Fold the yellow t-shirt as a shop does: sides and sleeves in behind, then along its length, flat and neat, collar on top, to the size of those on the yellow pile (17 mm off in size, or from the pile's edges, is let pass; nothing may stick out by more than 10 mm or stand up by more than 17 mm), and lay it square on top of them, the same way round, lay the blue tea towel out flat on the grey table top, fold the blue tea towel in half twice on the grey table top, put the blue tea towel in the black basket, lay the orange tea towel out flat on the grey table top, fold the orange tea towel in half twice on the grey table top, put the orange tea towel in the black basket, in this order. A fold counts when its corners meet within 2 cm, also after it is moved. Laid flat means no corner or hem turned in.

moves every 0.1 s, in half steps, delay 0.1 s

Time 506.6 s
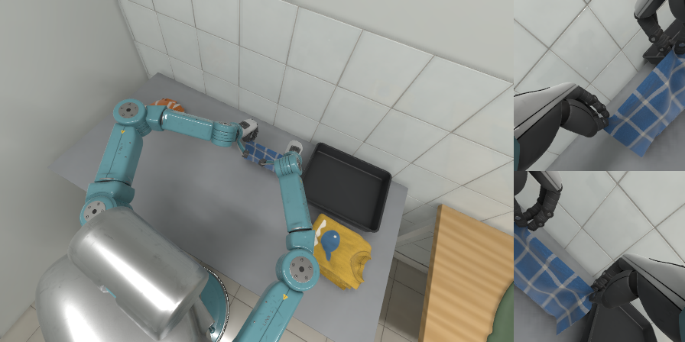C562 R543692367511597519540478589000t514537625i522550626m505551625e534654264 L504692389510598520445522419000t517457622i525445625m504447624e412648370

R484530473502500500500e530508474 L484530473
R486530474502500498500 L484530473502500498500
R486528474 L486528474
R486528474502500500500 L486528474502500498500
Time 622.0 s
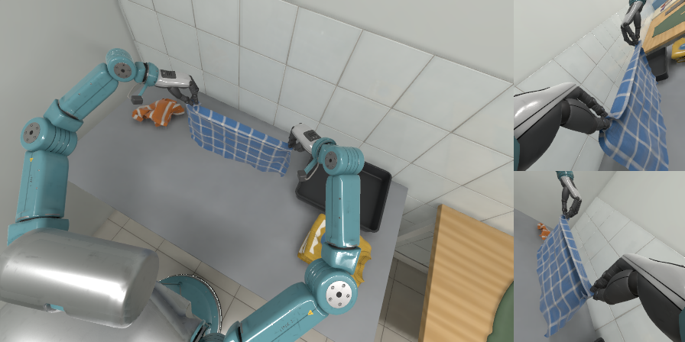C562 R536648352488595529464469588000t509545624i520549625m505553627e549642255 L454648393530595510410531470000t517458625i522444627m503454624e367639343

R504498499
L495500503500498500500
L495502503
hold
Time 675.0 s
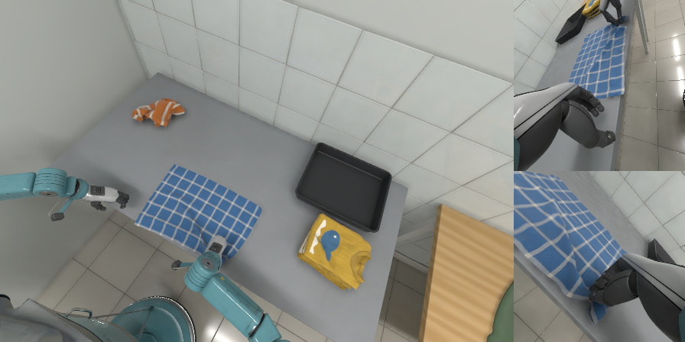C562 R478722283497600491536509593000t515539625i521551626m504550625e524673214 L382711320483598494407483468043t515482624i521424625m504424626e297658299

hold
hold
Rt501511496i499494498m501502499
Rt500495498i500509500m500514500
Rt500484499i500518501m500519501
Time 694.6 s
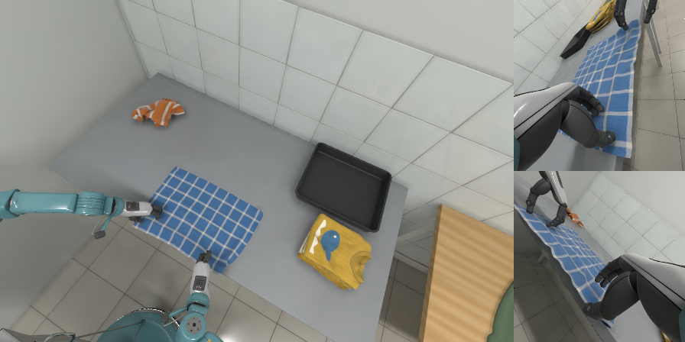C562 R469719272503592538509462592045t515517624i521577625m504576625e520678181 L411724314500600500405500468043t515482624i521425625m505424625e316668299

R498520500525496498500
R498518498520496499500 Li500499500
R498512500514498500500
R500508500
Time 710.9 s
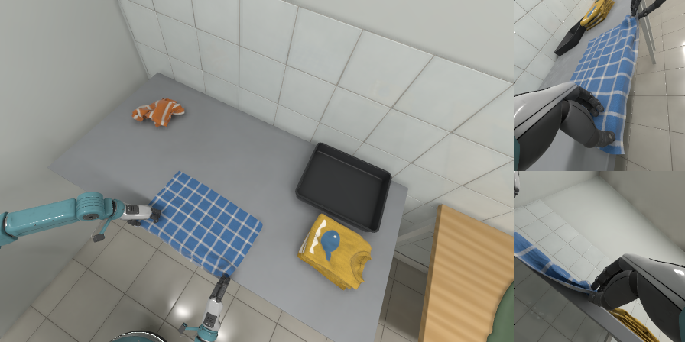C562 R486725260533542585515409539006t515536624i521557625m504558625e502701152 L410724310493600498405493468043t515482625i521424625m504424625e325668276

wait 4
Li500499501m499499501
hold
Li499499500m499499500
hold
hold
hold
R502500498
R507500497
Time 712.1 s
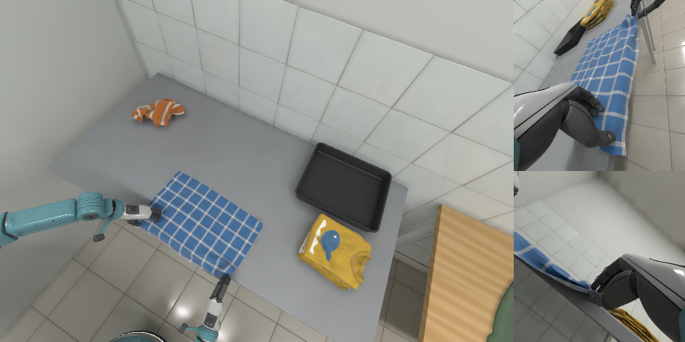C562 R487724260533542585515409539006t515536624i521557625m504558625e502701151 L410724310493600498405493468043t515482625i521424625m504424625e325668276

R513498494 Li500500501
R519496493
R522496491
R522496491 Lm501499501
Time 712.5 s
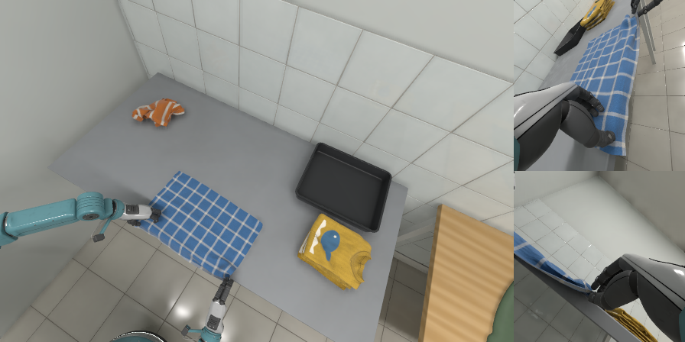C562 R489724259533542585515409539006t515536624i521557625m504558625e503699150 L410724310493600498405493468043t515482625i521424626m503424625e325668276

R520496489 Lm501500500
R520496489 Li500499500
R520496489 Lm500501500
R520496491
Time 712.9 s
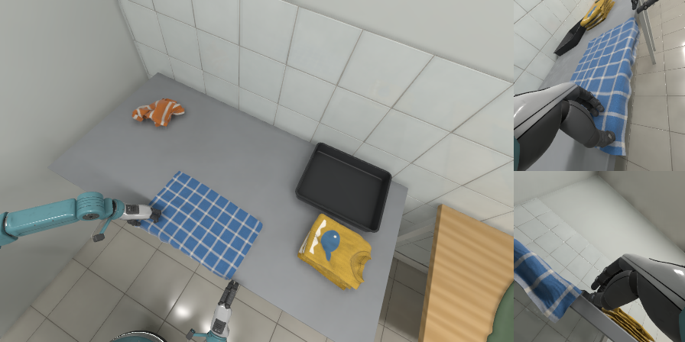C562 R494723256533542585515409539006t515536624i521557625m504558625e505697147 L410724310494600498405493468043t515482625i521424626m504424625e325668276

R515496492 Li500499500
R509498495
hold
R502500500
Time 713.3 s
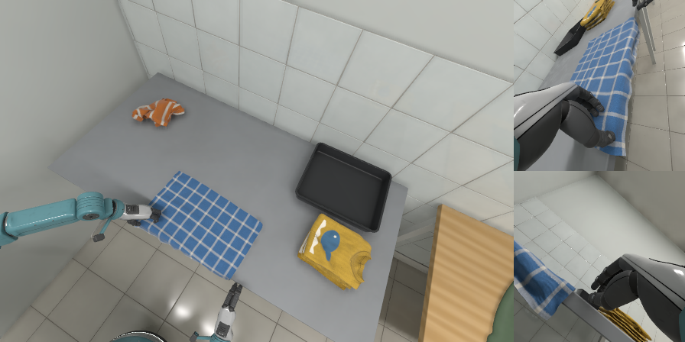C562 R497722254533542585515409539006t515536624i521557625m504558625e506694144 L410724310493600498405493468043t515482625i521424625m504424625e325668276

hold
hold
hold
hold
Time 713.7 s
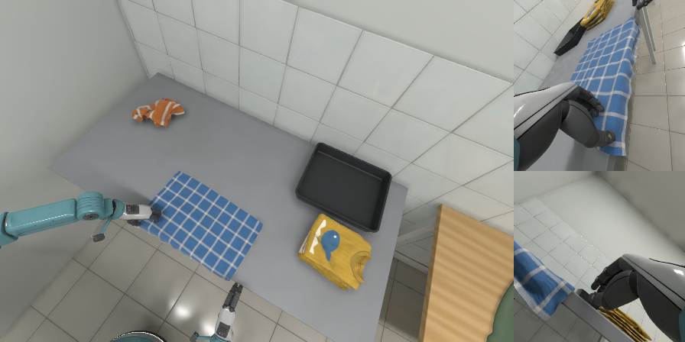C562 R497722254533542585515409539006t515536624i521557625m504558625e506694144 L410724310493600498405493468043t515482625i521424625m504424625e325668276

R500498502498500502500 L496510499
R502494500493498503500 L496506499
R506486499487496504500 L496502499
R510480499481496505500 L498496500
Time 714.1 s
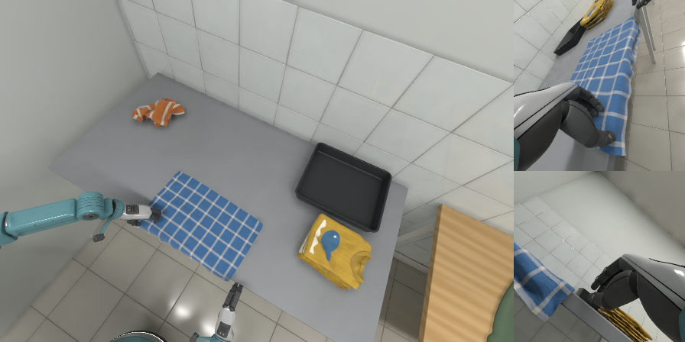C562 R497721254532545583516411542006t515536624i521557625m504558625e507693144 L410724310493600498406493468043t515482625i521424625m504424625e325668276

R510476499477494507500 L498488502m500499500
R510474499475494508500 L500482502500500500500
R508474499472494510500 L500480502500500498500i500501500m500499500
R506476501472492510500 L502482502m500501500
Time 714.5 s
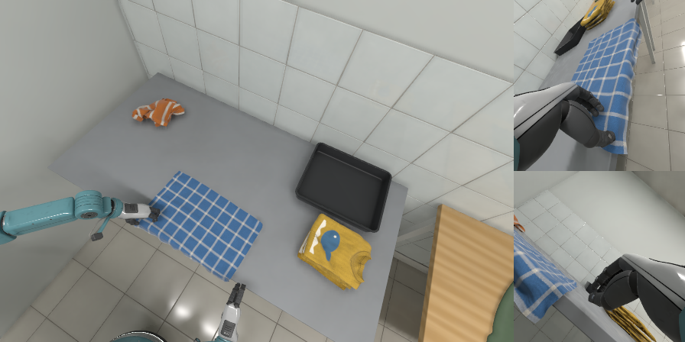C562 R499716254526561575519420558006t515536624i521557625m504558625e510685141 L409721311492600497406492468044t515482625i521423626m504424625e324667276

R503478505470492510500 L502482502500496498500m500501500
R503480507471492508500 L502482502500494498500
R501482510471490508500e512458514 L501484504502492498500
R500484514471490506500 L505486507503490496500
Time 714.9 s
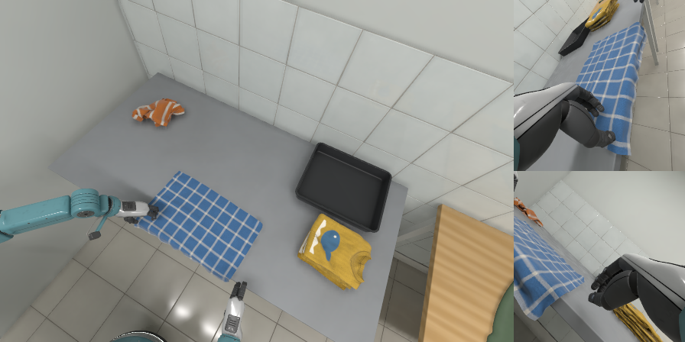C562 R499712254517577562519436574006t515536624i521557625m504558625e513676140 L410717311494600498406494465043t515482625i521424626m504424625e324665276

R499484518471490506500 L507486509501490496500
R497484522469490507500 L506484511500490498500
R498486526469490507500 L506484511502490498500
R496488528471490506500 L508486513503490496500
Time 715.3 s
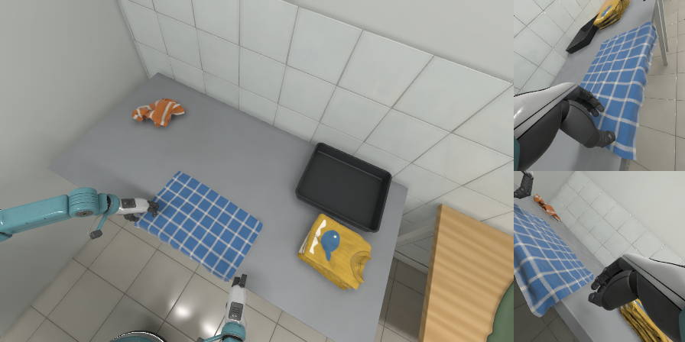C562 R499709258509589545516454588006t515536624i521557625m504558625e515669146 L411714313496600498409496458043t515482625i521424626m504424625e324664277

R494490525473492506500 L508490513501492496500
R493492523477494505500 L506490511500492498500
R493496517483494504500 L505494507
R497498510490496502500 L501496504500496500500
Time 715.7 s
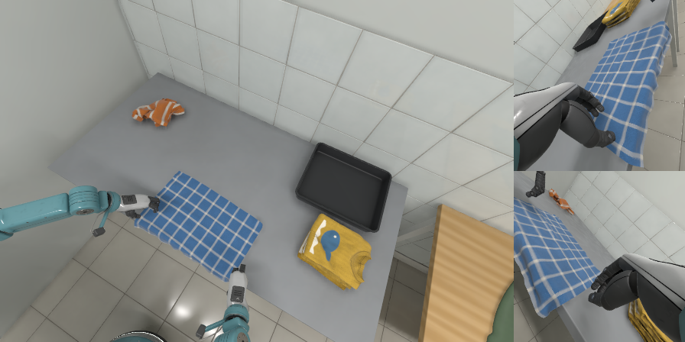C562 R497707263504596528511472595006t515536624i521557625m504558625e515664156 L412711316498600499412498453043t515482625i521424626m504424625e325663277

R499500504 Le500492500
hold
hold
hold
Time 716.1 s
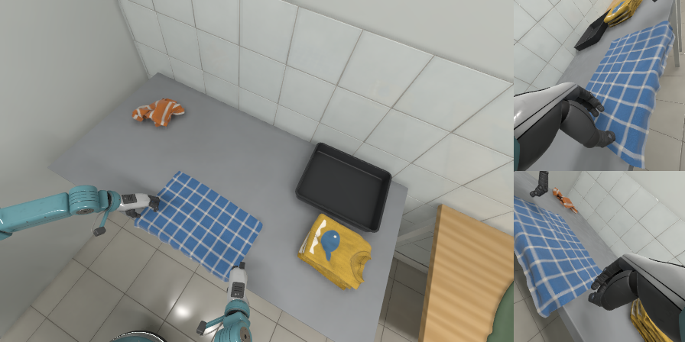C562 R497707263503597525511475596006t515536624i521557625m504558625e515662158 L413711316498600499413498451043t515482625i521424626m504424625e326662277

hold
hold
R491500507498502500500t500494500i500506500m500506500 L492500499500504500500t500499500i500501500
R482502515496504501500t500489500i500512500m500511500 L482500495500510500500t500492499i500506499m500503499
R468504528494508501500t500489500m500511500 L465500491500518500500t500497500i500503500m500503500
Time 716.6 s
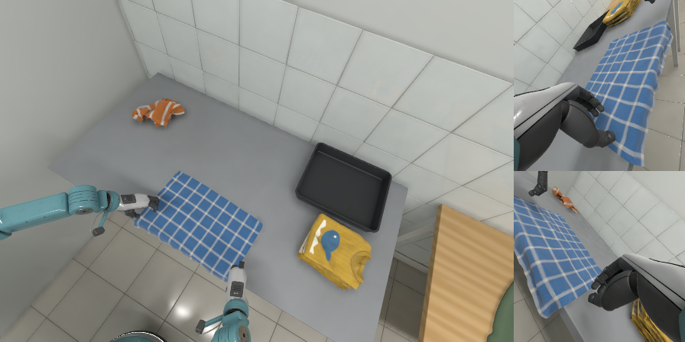C562 R497707264503597525511475596008t515535624i521558625m504558625e515663159 L412711316498600499412498453043t515482625i521424626m504424625e325662277

R456504538490512502500 L451500487500526500500t500494499i500504499m500503499
R445504544488512502500i500503500e478494578 L444500486500530500500t501485497i500509498m500506499
R442504548488512502500e474492581 L442502483500530500500t500498500i500502500m500501500
R445506546488514502500e468496580 L442500483500530500500t499504501i500498501
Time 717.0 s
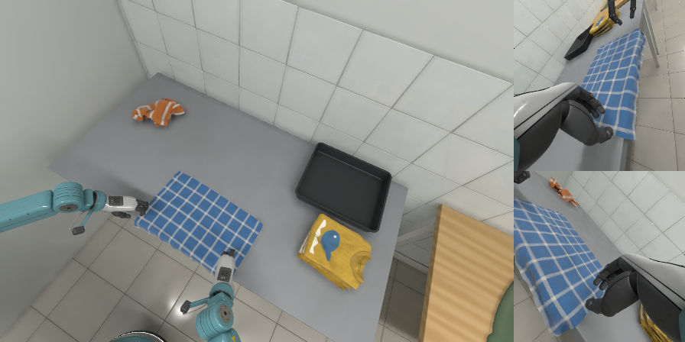C562 R486708272503599516519483597030t515525624i521569625m504569625e512663172 L401711313498600500404498471024t516471623i521433624m504430624e316663275

R445508546487514504500e462498579 L442500483498530500500
R445506546487514504500e456496576 L442500483498530500500
R445506546488514502500e450496578 L440502483500530500500t500502500
R445506544488512502500e447496571 L442500485500530500500
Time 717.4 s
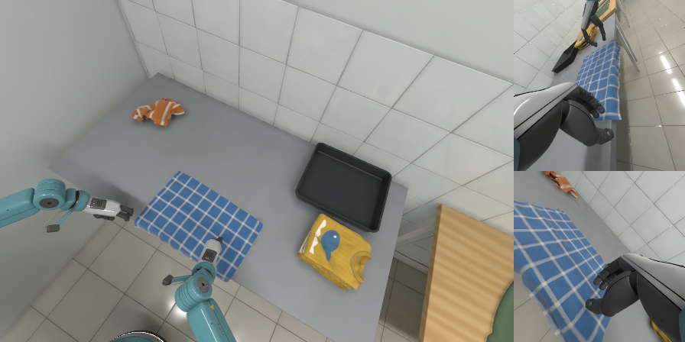C562 R474710282501600506530494595030t515524624i521569625m504569625e504662189 L389711309498600500400498493034t515477624i521429625m504428625e306664272

R449506541490512502500e448498563 L446500484500528500500
R461502531493508503500e459498546 L461500488500522500500
R475502521496504501500 L475500494500514500500
L488500498
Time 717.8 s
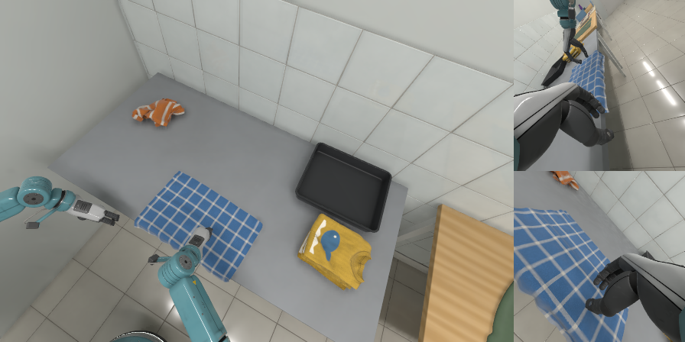C562 R465711289500600500536501593030t515524624i521569625m504569625e493661202 L379711307499600501400499510034t515478624i521429625m504428625e299665269

R495502503500502500500
R500502500
hold
hold
B505505494
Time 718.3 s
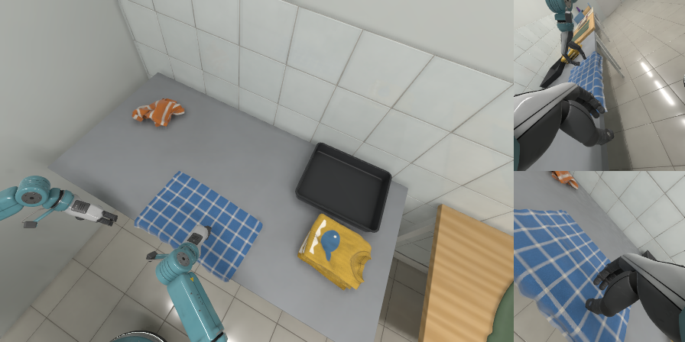C562 R464711290500600499538501593030t515524624i521569625m504569625e492661204 L378711306499600501401499512034t515478624i521429625m504428625e298665269

B513512484
B522520473
B530528464
B537534455
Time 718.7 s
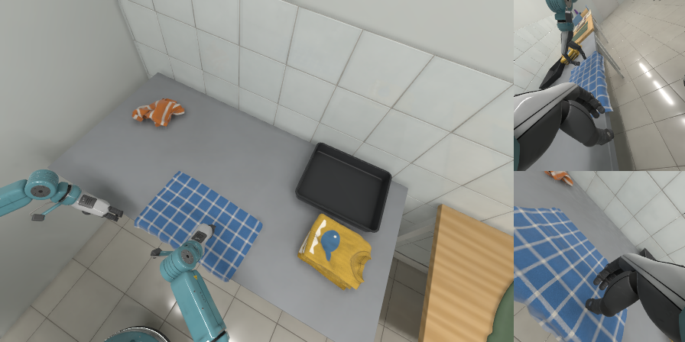C562 R468711292500600499542501591030t515524624i521569625m504569625e492661205 L383711313499600501401499517035t515478624i521429625m504428625e302665279

R500500502 B543538449
B546541445
B547541444
B546540445
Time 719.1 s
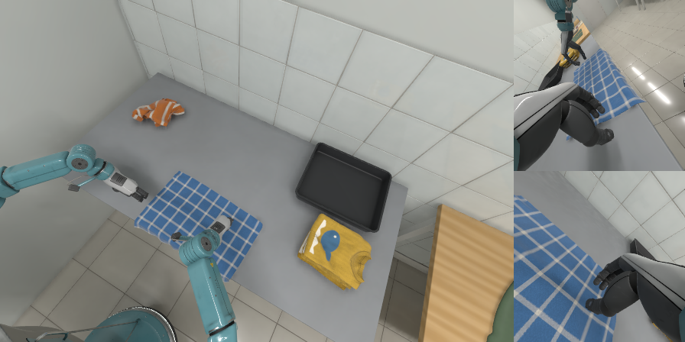C562 R483711300499600499555501583030t515524624i521569625m504569625e493661210 L402711333499600501405499531035t515478624i521429625m504428625e317665312

B543538448
B538535453
B532529460
B525522470
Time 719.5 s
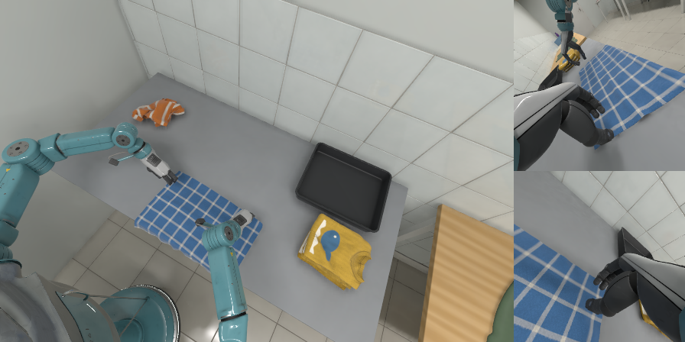C562 R500711306499600499568501573030t515524624i521569625m504569625e495661215 L425711352499600501411499546035t515478624i521429625m504428625e338665344

B516515480
B507507491
hold
hold
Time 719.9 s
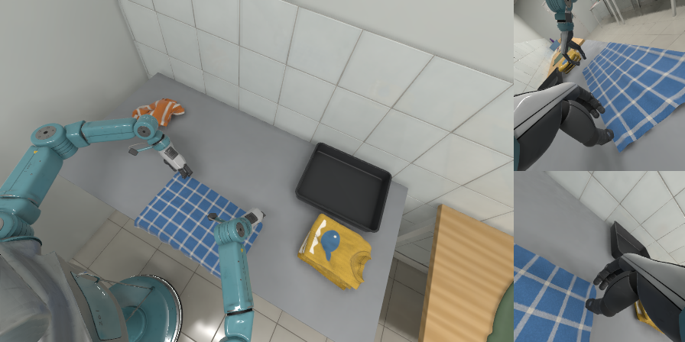C562 R507711307499600499573501569030t515524624i521569625m504569625e497661217 L435711358499600501415499552035t515478624i521429625m504428625e348665357

hold
hold
hold
hold
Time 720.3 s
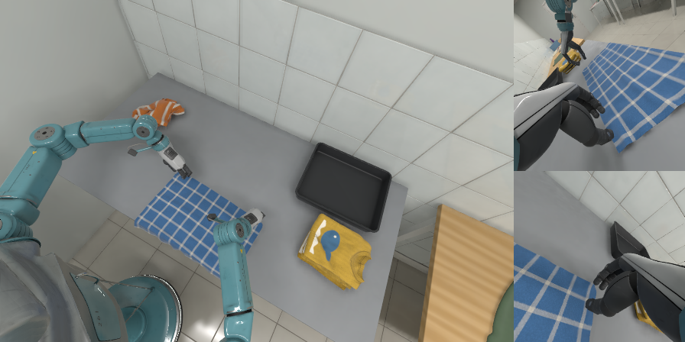C562 R507711307499600499573501569030t515524624i521569625m504569625e497661217 L435711357499600501415499552035t515478624i521429625m504428625e348665356

R502506500 L500506500
R504512503 L500512500
R508520503 L500522502
R509526505 L500526502
R510530503 L500528500
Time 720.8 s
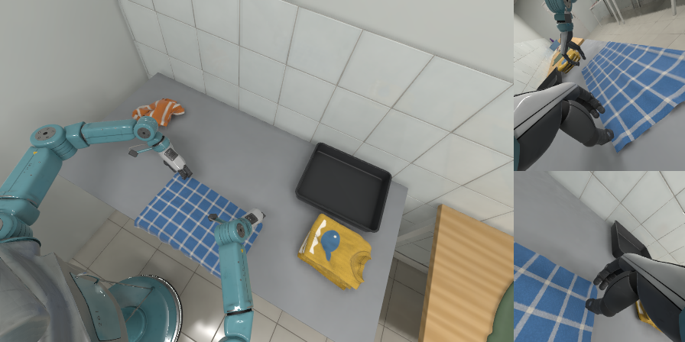C562 R508713307499600499573501569030t515524624i521569625m504569625e496662217 L435714358499600501415499552035t515478624i521429625m504428625e348666356

R508530503 L498530500
R509528505 L498530502
R509528505 L500528502500500502500
R508524503500498500500 L500524500
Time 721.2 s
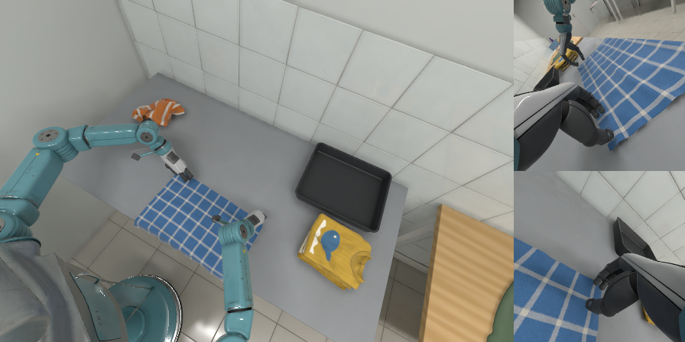C562 R510719308499600499573501569030t515524624i521569625m504569625e496666218 L435720358499600501415499552035t515478624i521429625m504428625e347668356

R506516501 L500516500
R502508500 L498508502
hold
L500500500
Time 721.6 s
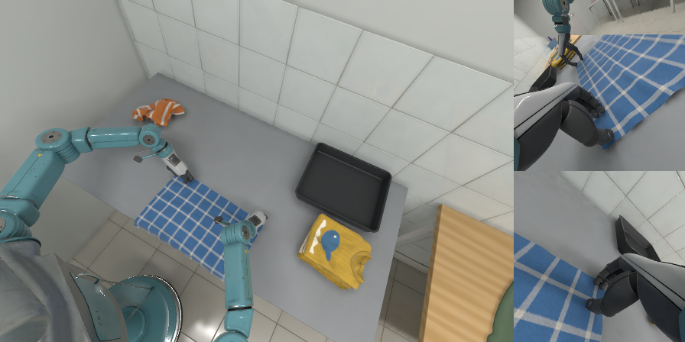C562 R511723309499600499572501569030t515524624i521569625m504569625e495668219 L435723358498600501415498552035t515478624i521429625m504428625e348670356

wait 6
L500502500
R500504500 L500504500
R500506500 L500506500
R500506500 L500508500
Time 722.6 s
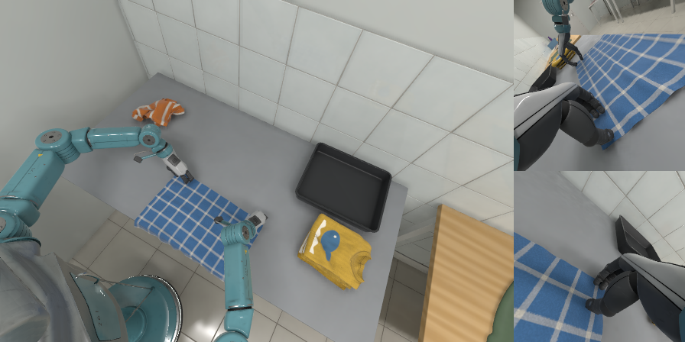C562 R511723309499600499572501569030t515524624i521569625m504569625e495668219 L435724358498600501415498552035t515478624i521429625m504428625e348670356

R500506500 Li500499500
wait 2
L500508502i500498500
R502506502m500500501
R503506507 L499508504i500498501m500499501
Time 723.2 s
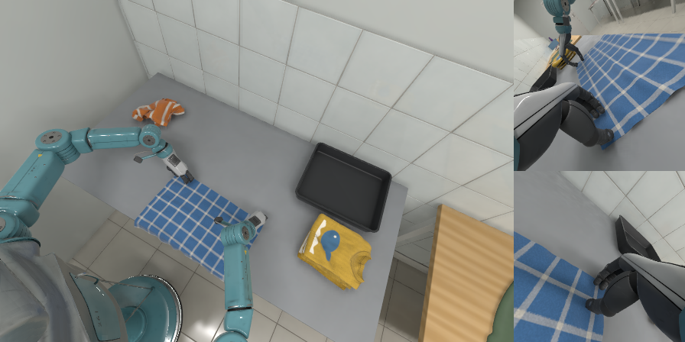C562 R511724309499600500572501569030t515524624i521569625m504569625e495668219 L435724358499600501415499552034t515478624i521429625m504429625e348670355

R504508511498498502500 L501508508500498500500i500498501
R506508517 L502508510i500498501
R509508522m500502501 L502508514502496502500
R511508522500496500500i500502501m500503501 L504510515
